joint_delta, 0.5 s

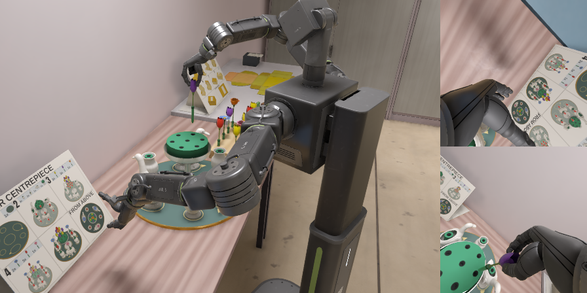R joints 122 18 -98 99 88 -69 64, 494 55 392, -1 -1 -100, 93 38 -1, 18, tips 13 22 105, 20 50 106, 5 55 105, -9 35 49, -18 35 44. L joints 83 119 -109 122 60 -29 -152, 359 543 165, 96 17 -22, 21 3 98, 81, tips 13 12 103, 17 -91 104, 4 -92 105, -11 -92 102, -23 -90 84. Torso joints 754. Base. Camera -456 1015 864, 57 -67 -48, -75 -66 3

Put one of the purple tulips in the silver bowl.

R454327481355464528540485t501506499i499496499m500498499r500500501l500500500 L500501500502498499501500t500500500i500500500m500501500r500500500l500500500 B500500500
